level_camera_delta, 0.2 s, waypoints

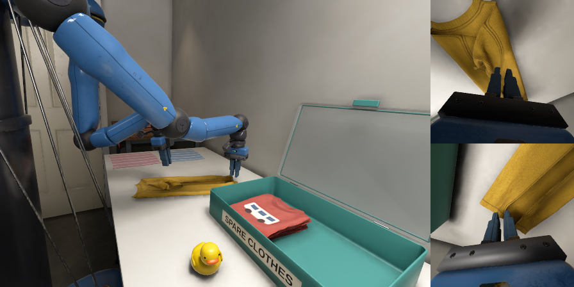R 105 321 838, -1 100 0, -91 0 42, 12. L -192 285 833, 17 98 10, 29 -15 95, 12. Base. Camera 1169, 1 22 97, 100 -6 0

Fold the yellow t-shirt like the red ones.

R503499497500495500500 L507499505502504500500
